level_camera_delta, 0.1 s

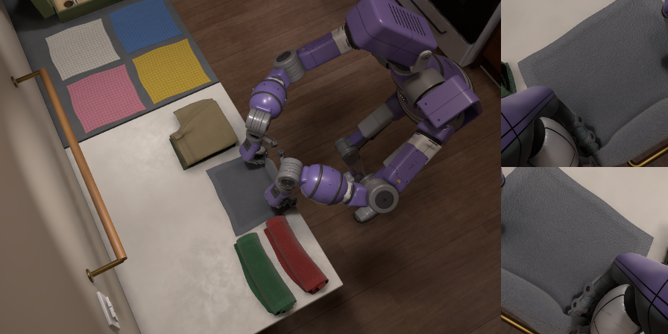R 35 1578 802, 46 87 19, -77 49 -40, 4, tips 16 31 126, 28 50 125, 6 50 126, -12 47 121. L 108 1578 662, 42 87 25, 78 -49 40, 3, tips 17 -34 125, 25 -51 125, 4 -52 125, -12 -48 120. Base. Camera 2415, 0 90 44, 100 0 0

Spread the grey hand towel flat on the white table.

R495500497506500489496t502534486i492487493m499490495r500500500 L495500497506500488497t501467486i495513493m501507496r500501499 B500500500
